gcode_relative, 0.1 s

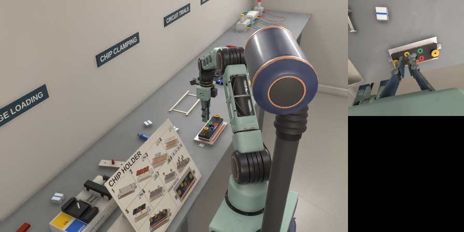R 392 -458 112, -1 1 -100, 1 -100 -1, 11. Base. Camera -165 788 1011, 43 -72 -55, -87 -49 -4

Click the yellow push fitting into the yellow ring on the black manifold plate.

G91 G1 X-0.5 Y-0.7 Z-1.7 A0.0 B0.0 C0.0 S0.0
